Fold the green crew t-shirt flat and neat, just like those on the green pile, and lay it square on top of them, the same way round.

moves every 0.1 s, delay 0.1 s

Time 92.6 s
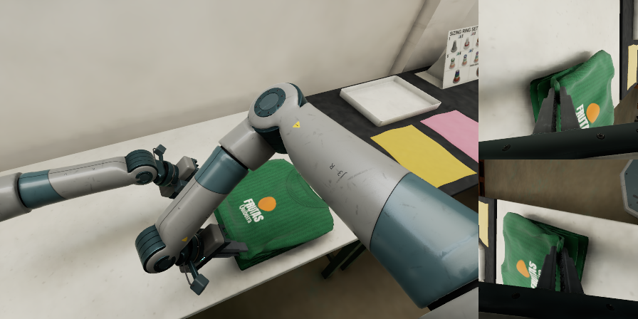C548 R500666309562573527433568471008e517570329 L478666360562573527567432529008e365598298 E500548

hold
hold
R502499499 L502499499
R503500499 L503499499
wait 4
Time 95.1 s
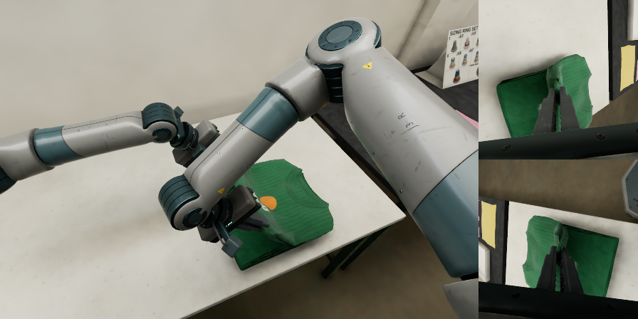C548 R514638315556580524427560468008e541544336 L493638366556580524573439532008e378585315 E500548

R520473507 L520472507499500502500
R520473507 L521473508
R521473508500500501500 L521473508500500502500
R522474509 L522473508
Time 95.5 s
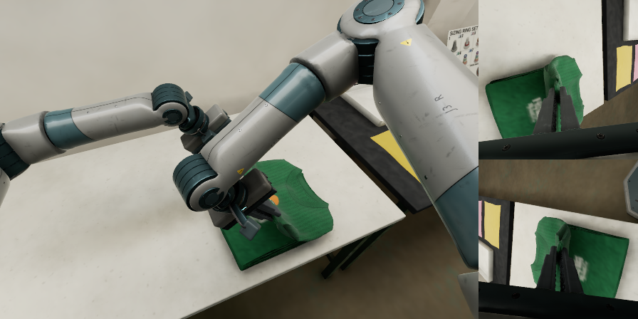C548 R520630318554581523426559468008e551536336 L499630369554581523574441532008e384580321 E500548

R523474509499500501500 L523473508500500502500
R524475509499500501500 L523474509
R524474509 L524474509499500501500
R524475509500500501500 L524475509499500501500
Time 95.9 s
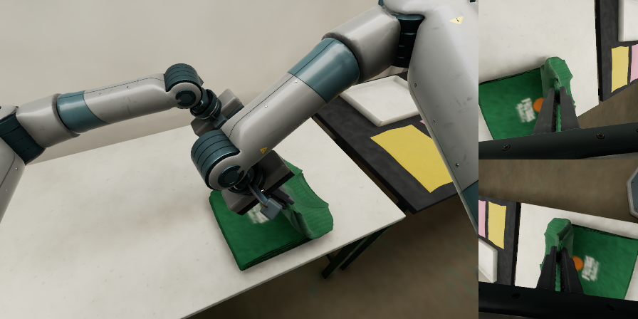C548 R528622321553582523425557467008e562529334 L506622372552582523575443533008e392575326 E500548

R524475509500500501500 L524475509
R524476509 L524476509500500502500
R524476509500501501500 L525476509
R524476509499501501500 L525476509500500502500e529481513
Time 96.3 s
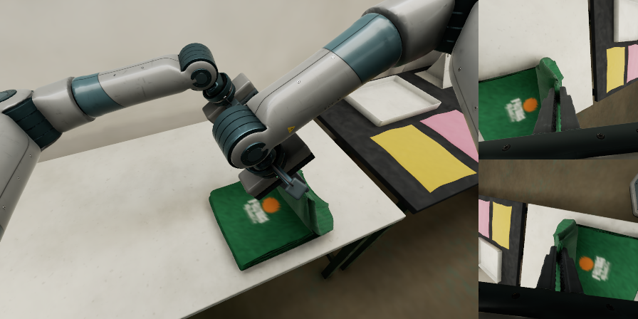C548 R535614325552583522424556467008e574523331 L514614375551583522576444533008e400570331 E500548

R524476509499500502500 L524476509e529481512
R524476509 L524476509499500501500
R524476510500500502500 L524475509499500501500
R524476510500500502500e538486482 L525475509499500502500
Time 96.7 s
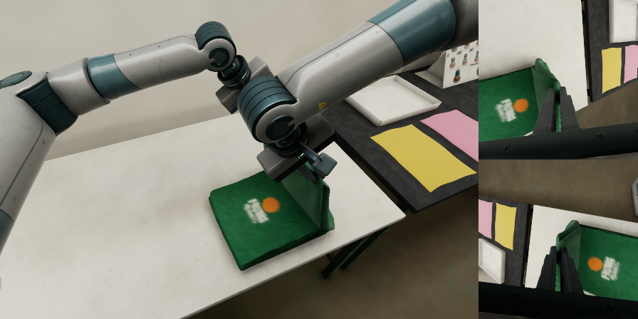C548 R543607328550584521423554466008e586518326 L521607378550584521577446534008e409564334 E500548

R524475510500500502500e538487481 L525474509
R524475510500500502500e538488480 L525475508499501502500
R524475511500500502500e538490479 L524475508499501502500
R524475511500500502500e537492479 L525476508499500502500
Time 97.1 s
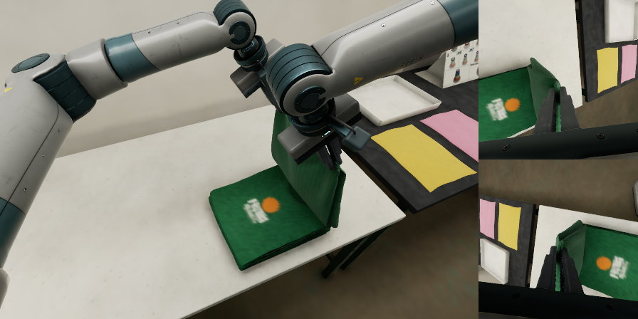C548 R551599332547585521422552466008e598514320 L529599382548586519579448534008e420557337 E500548

R524476512500500502500e536494479 L526476508499500502500
R524478512500499502500e534496479 L526478507499500502500
R525479513501499502500 L527479507499501501500
R525482513 L527482507499501501500
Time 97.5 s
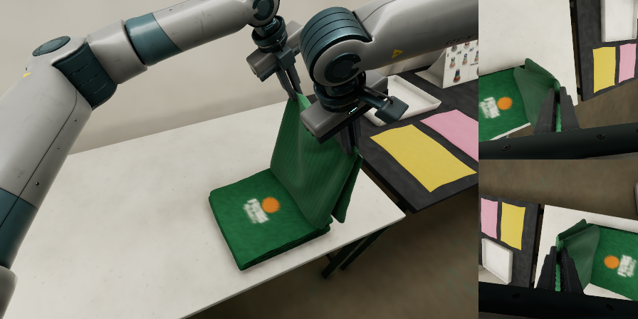C548 R559592336545587521420550465008e609511312 L538592385546587518580451534008e431552338 E500548

R525484514501499501500 L527484507498501500500
R525487515502499501500 L528486507
R524489517502499501500 L529489506498501499500
R523491518503499501500 L529491503498501499500
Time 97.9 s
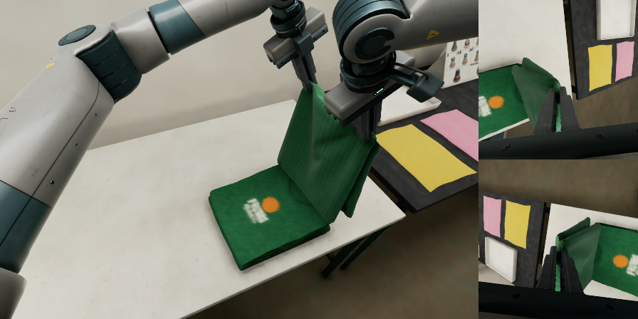C548 R567588341543587523420549465008e619512306 L547588387546587515580452535008e443548338 E500548

R521492519503498501500 L529492501498502499500
R518494519504498501500 L527493499498502498500
R516495519504498501500 L525495498497502498500
R513496517504498501500 L521496497
